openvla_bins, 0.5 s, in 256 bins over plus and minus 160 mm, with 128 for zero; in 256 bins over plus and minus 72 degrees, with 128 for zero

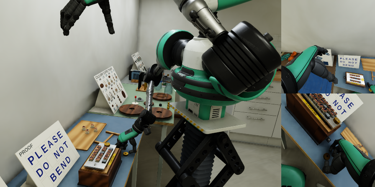R -77 301 1037, -6 95 30, -99 -1 -16, 21, tips 16 21 106, 17 72 107, 6 43 74, -10 40 66, -21 39 60. L -135 -172 556, -17 78 60, 94 -5 34, 96, tips 15 12 123, 21 -106 124, 4 -106 125, -13 -107 122, -28 -104 102. Base. Camera 611, 6 -95 -31

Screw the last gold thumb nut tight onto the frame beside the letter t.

128 135 130 128 128 128 57 128 128 128 128 128 128 128 128 128 128 128 128 128 128 128 128 128 128 128 128 128 255 128 128 128 128 128 128 128 128 128 128 128 128 128 128 128 128 128 128
